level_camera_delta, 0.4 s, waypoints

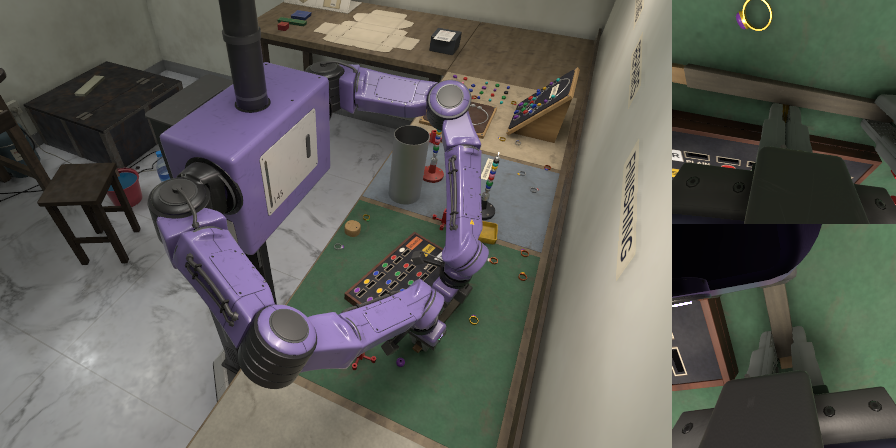R 191 914 538, 17 97 19, 75 0 -66, 19. L 242 903 625, -9 99 7, -65 -1 -76, 5. Base. Camera 930, -1 70 71, 100 1 0

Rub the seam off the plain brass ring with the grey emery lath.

R499500502501500500481 L535501534500500499495 B500500500
